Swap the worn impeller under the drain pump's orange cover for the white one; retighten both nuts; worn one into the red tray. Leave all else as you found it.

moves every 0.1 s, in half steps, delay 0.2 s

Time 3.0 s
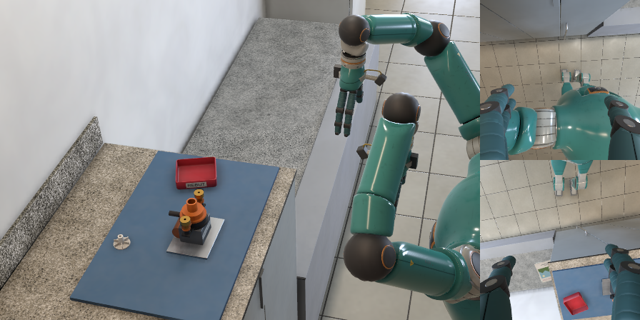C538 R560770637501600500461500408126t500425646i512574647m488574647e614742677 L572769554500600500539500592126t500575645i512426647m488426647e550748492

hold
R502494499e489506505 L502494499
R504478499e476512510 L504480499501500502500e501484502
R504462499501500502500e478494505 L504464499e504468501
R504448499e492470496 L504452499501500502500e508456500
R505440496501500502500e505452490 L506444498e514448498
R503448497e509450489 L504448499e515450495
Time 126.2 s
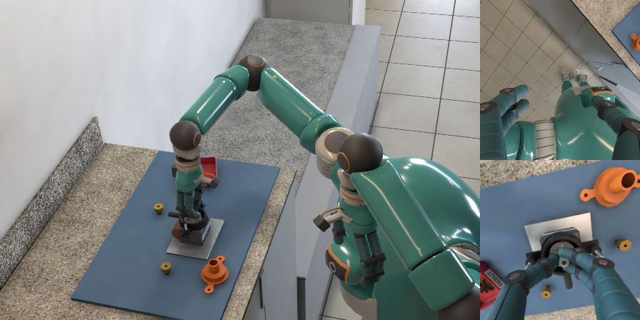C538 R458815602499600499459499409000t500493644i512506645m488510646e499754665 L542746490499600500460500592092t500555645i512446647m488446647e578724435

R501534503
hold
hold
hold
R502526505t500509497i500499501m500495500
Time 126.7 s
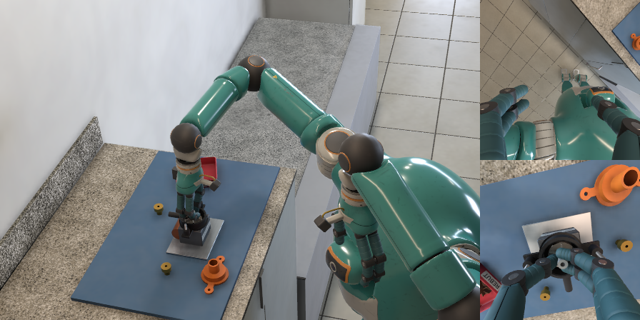C538 R458817602498600499458498409000t500491644i512503642m488508644e499755665 L542746490499600500460500592092t500555645i512446647m488446647e578724435

R502520505t500503499m500498500
R503514504t500499500i500501500m500501500
R503508504t500498500i500502500m500502500
R503504504t500496500i500504500m500503500
R501496503t500495500i500504500m500504500
R501484503t500488500i500514503m500512502
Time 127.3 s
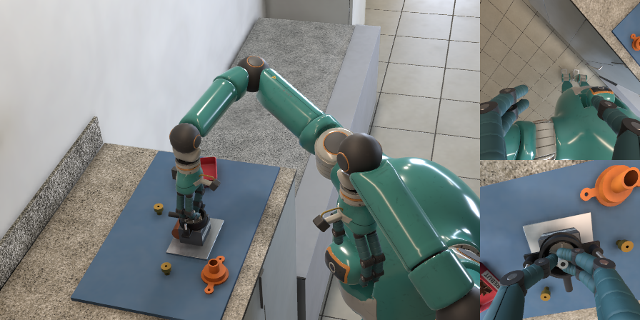C538 R458816602499600499459499409000t500490645i512504642m488510643e498755665 L542746490499600500460500592092t500555645i512446647m488446647e578724435

R501470503t500490501i500518504m500514503
R500458500i500518504m500514503
R499456497i500511502m500504501
R497470498i500502501m500498500
R496486495i500497500
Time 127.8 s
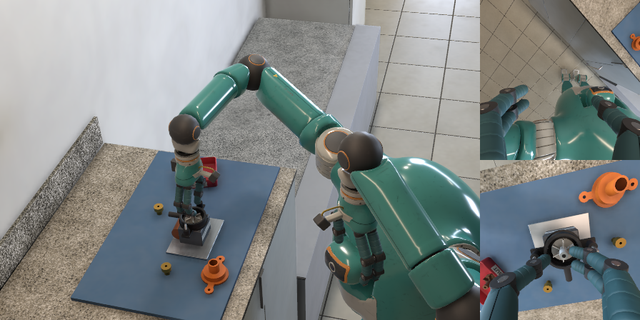C538 R458810602500600500458500409028t500478645i512521646m488524646e499754665 L542745490499600500460500592092t500555645i512446647m488446647e578724435

R497496496
hold
hold
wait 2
R499504502
hold
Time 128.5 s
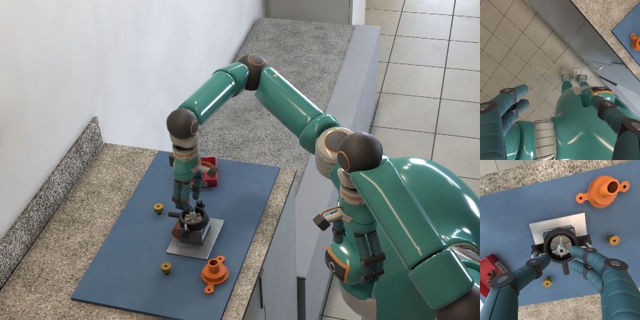C538 R458806601500600500459500409028t500477646i512522647m488522646e498753664 L542745490499600500460500592092t500555645i512446647m488446647e578724435

hold
hold
R505494487t500496500i500503500m500503500
R511488472e489492487
R519492446i500503500
R525498427500498500500
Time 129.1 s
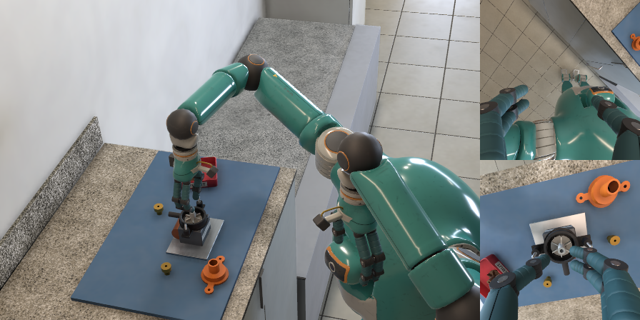C538 R458806601500600500459500409029t500476646i512522647m488523646e498753664 L542745490499600500460500592092t500555645i512446647m488446647e578724435

R531508416
R533514413
R532522415
R528530422
R522538437
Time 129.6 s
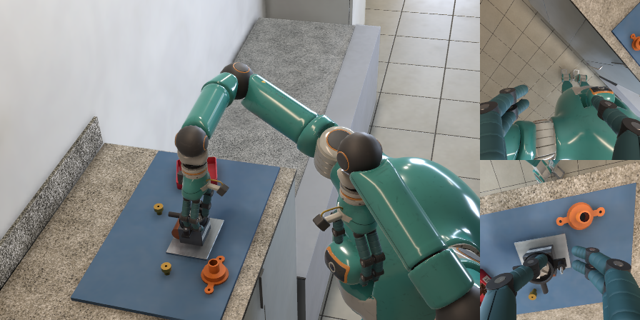C538 R465806582500600500459500409035t500473646i512525647m488525646e487753653 L542745490499600500460500592092t500555645i512446647m488446647e578724435

R517542454e475512463
R509536475e487508481
R503528490
R501516498
hold
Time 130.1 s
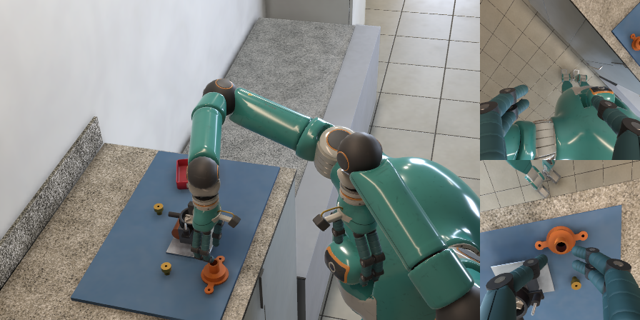C538 R470815567500600500459500409035t500473646i512525647m488525646e478756641 L542745490499600500460500592092t500555645i512446647m488446647e578724435

R500500500
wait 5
R500498500
hold
hold
hold
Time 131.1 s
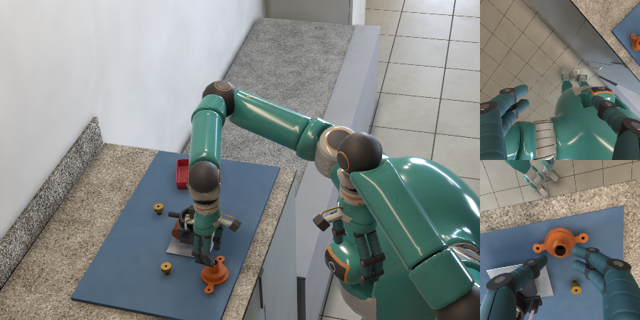C538 R471817567500600500459500409035t500473646i512525647m488525646e478757641 L542745490499600500460500592092t500555645i512446647m488446647e579724435

R502514501500496500500
R502528501500492500500
R502534501
R500530500500498500500
R500526500
